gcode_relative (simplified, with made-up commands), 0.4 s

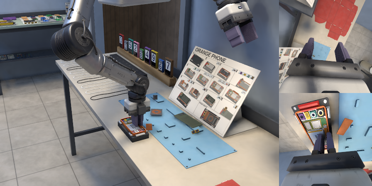R 252 -209 43, 0 0 -100, 25 97 0, 11. L 624 -116 442, 56 0 -83, -1 -100 -1, 63. Base. Camera 1060 -900 645, -69 60 -41, 66 75 0

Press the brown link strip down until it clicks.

T1 G91 G1 X0.0 Y0.0 Z0.0 A0.0 B0.0 C0.0 S0.1
